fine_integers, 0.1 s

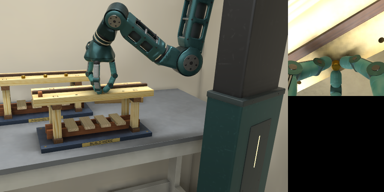R 259 252 184, -1 -2 -100, -97 -25 2, 16, tips 0 -17 152, 14 8 152, -13 8 152. Base. Camera -501 714 425, 73 -63 -28, -64 -77 5
25864,25180,18377,24704,-19056,15,1584,0,-1702,15171,1390,802,15235,-1350,779,15202,0,0,0

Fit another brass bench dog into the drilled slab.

25859,25177,18516,24707,-19057,16,1800,0,-1685,15199,1484,899,15234,-1550,879,15202,-6,-1,-1
